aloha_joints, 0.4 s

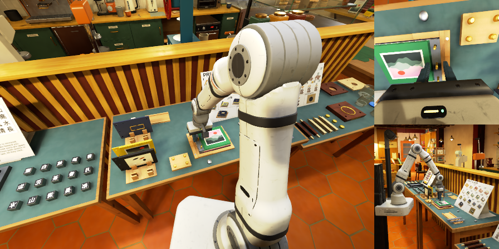R joints -24 22 125 0 33 -1, 444 173 51, 0 0 -100, -43 90 0, 34. Torso joints 466. Base. Head 9 49. Camera 2 163 667, 65 10 -76, 16 -99 0
[-0.425, 0.391, 2.173, -0.005, 0.577, -0.012, 0.31, 0.466, 0.000, 0.000, 0.000, 0.156, 0.855]

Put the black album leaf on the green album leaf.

[-0.417, 0.281, 2.142, 0.079, 0.721, -0.023, 0.24, 0.466, 0.000, 0.000, 0.000, 0.155, 0.855]
